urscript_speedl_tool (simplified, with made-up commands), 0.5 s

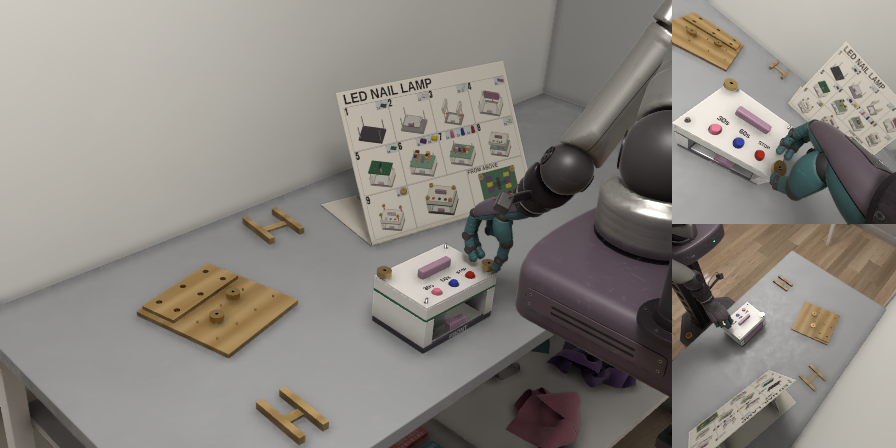R 278 775 1274, 0 100 0, -63 0 78, 27, tips 15 25 125, 24 67 125, 6 67 125, -10 40 64, -22 40 57. Base. Camera 891, 2 49 87, 100 -3 0

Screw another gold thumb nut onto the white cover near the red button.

speedl(in_tool([-0.002, -0.003, 0.001, 0.00, 0.00, -2.06]), a=5)
rq_move(187)
set_thumb([-0.001, 0.001, -0.002])
set_index([0.000, -0.004, 0.000])
set_middle([0.001, -0.003, 0.000])
set_ring([0.000, 0.000, 0.002])
set_little([0.001, -0.002, 0.004])
set_base([0.000, 0.000, 0.000])
